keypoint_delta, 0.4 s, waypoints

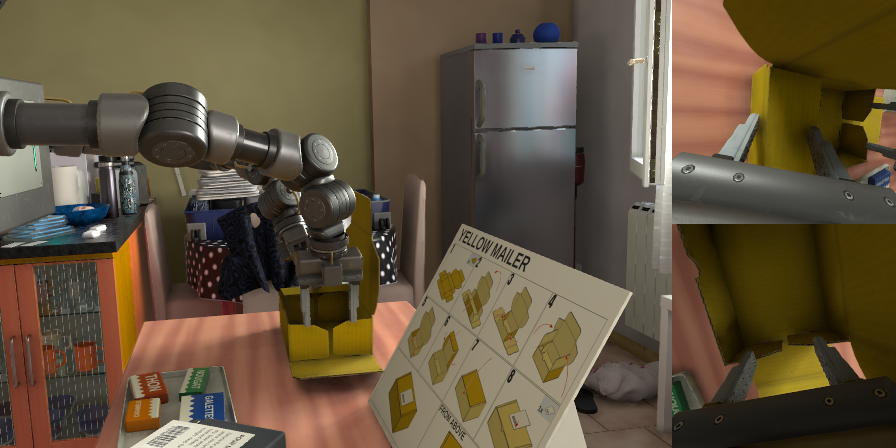R -23 340 1162, -2 98 17, 99 -1 16, 71. L -52 337 1372, 36 84 -40, -1 -42 -91, 60. Base. Camera 420, -1 15 99, 100 4 0

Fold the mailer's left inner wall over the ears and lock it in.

R500510500493499497501501499 L509501460502547581487497565 B500500500
